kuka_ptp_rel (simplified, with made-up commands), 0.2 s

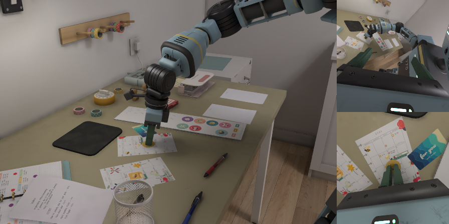R joints 76 54 -87 82 65 -59 -127, 512 -399 14, 17 -5 -98, -31 -95 0, 7. L joints 95 35 -31 105 -56 86 6, 386 93 581, -18 -87 -45, -91 -2 41, 110. Torso joints 470. Camera 718 470 527, -27 -87 -42, -95 30 0

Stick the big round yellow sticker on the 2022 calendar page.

R: PTP_REL {A1 1.19, A2 -3.78, A3 1.01, A4 -8.33, A5 9.01, A6 -5.77, A7 -8.32}
R: GRIP(8.6)
L: PTP_REL {A1 0.02, A2 0.01, A3 0.01, A4 0.05, A5 0.01, A6 -0.02, A7 0.04}
